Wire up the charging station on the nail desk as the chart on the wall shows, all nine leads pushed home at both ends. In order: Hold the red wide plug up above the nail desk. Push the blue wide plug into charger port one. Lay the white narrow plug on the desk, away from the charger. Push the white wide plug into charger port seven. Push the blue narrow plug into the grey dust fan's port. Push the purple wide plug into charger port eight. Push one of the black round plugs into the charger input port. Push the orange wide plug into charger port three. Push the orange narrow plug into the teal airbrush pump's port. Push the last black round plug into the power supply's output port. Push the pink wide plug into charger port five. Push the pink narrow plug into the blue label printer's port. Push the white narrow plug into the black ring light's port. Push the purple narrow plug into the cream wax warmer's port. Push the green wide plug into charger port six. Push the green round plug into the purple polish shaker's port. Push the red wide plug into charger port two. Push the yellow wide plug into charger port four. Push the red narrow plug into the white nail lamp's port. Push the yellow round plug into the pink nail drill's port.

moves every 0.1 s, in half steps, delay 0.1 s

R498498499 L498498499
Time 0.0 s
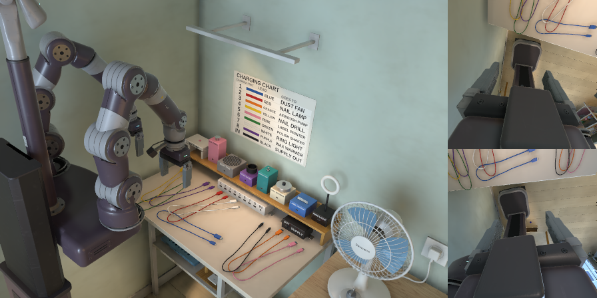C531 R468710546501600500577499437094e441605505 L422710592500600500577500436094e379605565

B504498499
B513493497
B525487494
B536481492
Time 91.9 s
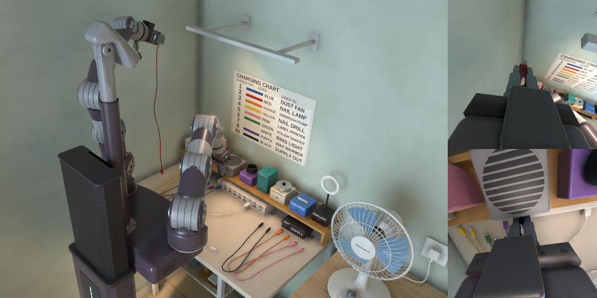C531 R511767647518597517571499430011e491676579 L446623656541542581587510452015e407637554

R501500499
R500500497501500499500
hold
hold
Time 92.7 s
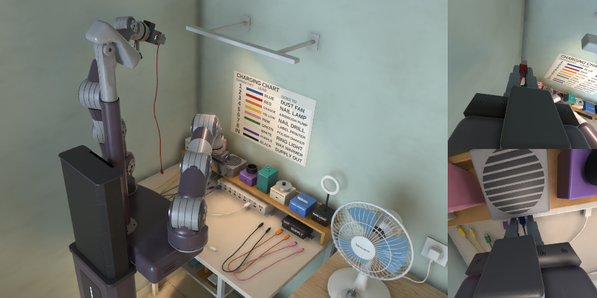C531 R511767647518597518571500430021e491675579 L446623657540542581587510451015e407637554

hold
hold
hold
hold
hold
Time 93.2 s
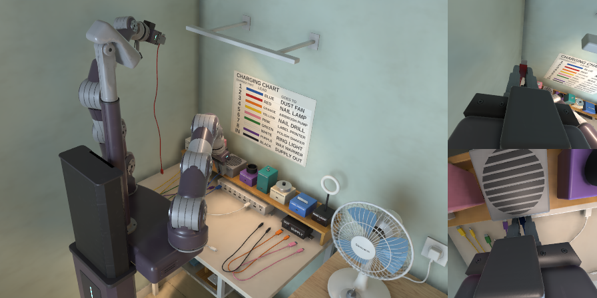C531 R511767647518597518571500430015e491676579 L446623657540542581587510451015e407637554

R496488496
R490470493
R477470497500502500500
R457488507500504500500
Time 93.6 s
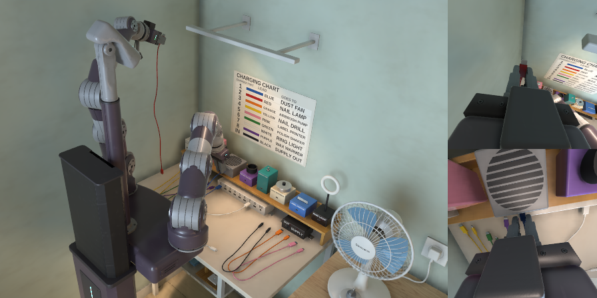C531 R509764647519597518571500430015e490673577 L446623657540542581587510451015e407637554

R443508516500508500500
R434518521500510500500
R442518520500508500510
R456512515500506500500
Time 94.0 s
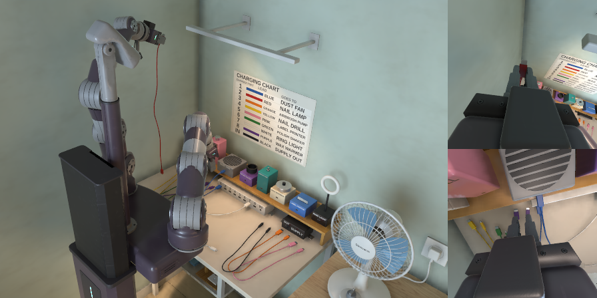C531 R497766651520597517567499426015e484676580 L446623657540542581587510452015e407637554

R474506508
R490502501
hold
hold
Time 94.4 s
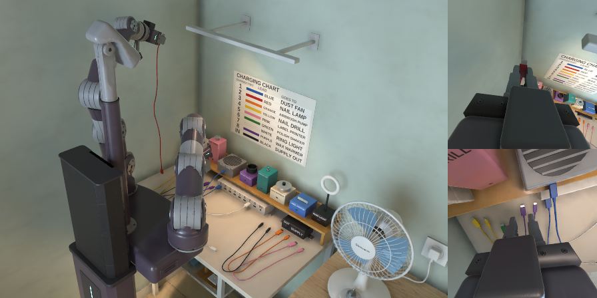C531 R492767653520597516565499424025e480680582 L446623657540542581587510451015e407637554

hold
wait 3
R499524496501502499500
R497552497
R497564497500504500500
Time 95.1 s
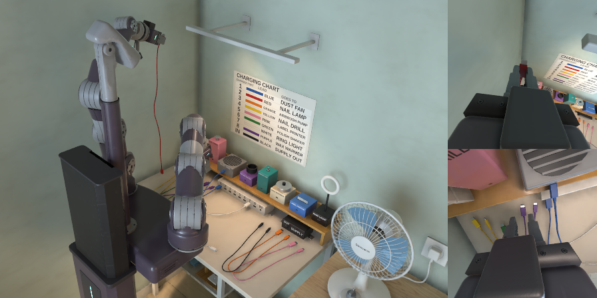C531 R492769653521596517565499424025e480681582 L446623657540542581587510452015e407637554

R497560497501504501500
R499554496
R502544496501502501500
R501530499
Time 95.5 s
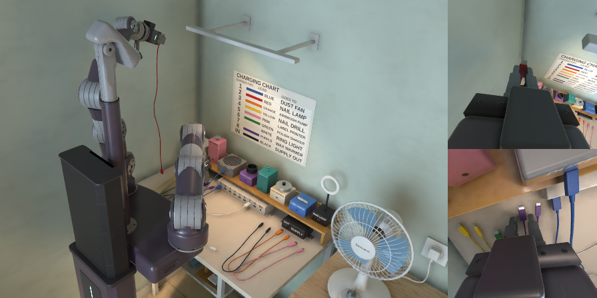C531 R492783652521597516563499423025e480689585 L446623657540542581587510452015e407637554

R503518500
R503512500
R503506500501500499500
R501502499
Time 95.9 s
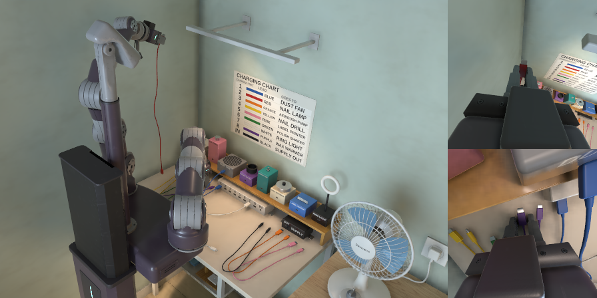C531 R492788653520597516563500422025e480694586 L446623657540542581587510451015e407637554

R501502499
hold
hold
R501502499500500500475
hold
